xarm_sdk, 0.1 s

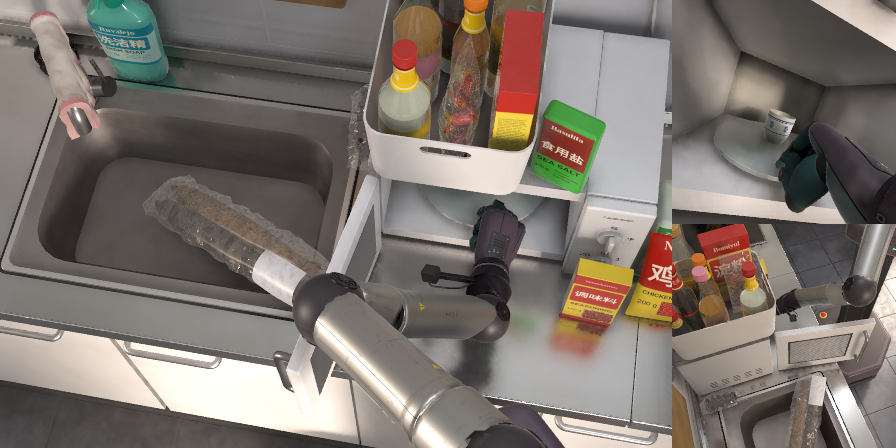R 490 -334 801, 59 -28 -76, 38 -73 57, 0, tips 21 44 80, 17 50 125, 6 44 74, -10 40 66, -22 39 60. Camera -64 231 2476, 37 -19 -91, -56 -83 -6
arm.set_servo_cartesian([489.6, -334.5, 801.0, 143.2, -18.9, 40.8])
arm.set_gripper_position(0)
arm.move_thumb(20.8, 44.0, 80.2)
arm.move_index(16.8, 49.8, 125.2)
arm.move_middle(6.0, 43.6, 74.5)
arm.move_ring(-9.8, 40.3, 66.3)
arm.move_little(-22.0, 38.9, 60.0)

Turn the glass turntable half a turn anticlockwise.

arm.set_servo_cartesian([466.5, -372.3, 798.4, 143.7, -18.6, 33.3])
arm.move_thumb(20.7, 44.1, 80.2)
arm.move_index(16.5, 48.5, 124.9)
arm.move_middle(6.0, 43.6, 74.4)
arm.move_ring(-9.8, 40.3, 66.2)
arm.move_little(-22.1, 38.8, 60.6)
